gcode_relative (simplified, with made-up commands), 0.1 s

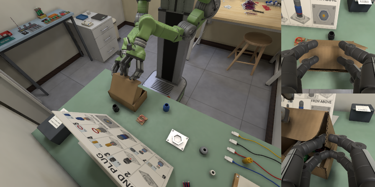R 587 -39 96, 91 28 -30, 30 -95 0, 0, tips 19 -6 146, 18 7 145, -18 7 145, -18 -3 144. L 589 57 169, 74 -1 -67, -1 -100 0, 39, tips 18 27 146, 18 -28 147, -18 -28 147, -18 27 146. Base. Camera 919 396 626, -46 -39 -80, -55 83 -8

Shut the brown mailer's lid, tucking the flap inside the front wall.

T1 G91 G1 X0.5 Y0.0 Z0.4 A0.0 B0.0 C0.0 S0.5
T1 M100 (thumb) 0.2 -4.4 1.7
T1 M100 (index) 0.0 4.5 1.6
T1 M100 (middle) 0.0 4.6 1.6
T1 M100 (ring) 0.0 -4.5 1.5
T2 M100 (ring) 0.0 0.5 1.2
